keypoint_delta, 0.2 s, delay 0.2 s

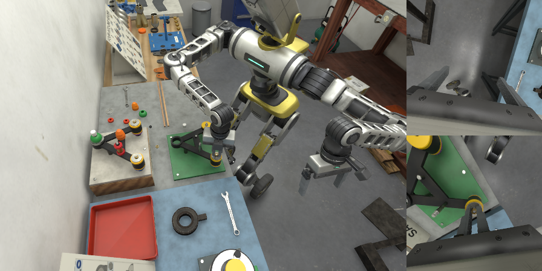R 77 734 511, 0 100 0, 99 0 -14, 12. L 374 628 318, 6 97 -25, -97 0 -23, 110. Base. Camera 836, 3 78 63, 100 -3 0

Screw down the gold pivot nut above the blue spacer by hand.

R500500500514500506486500494 B500500500
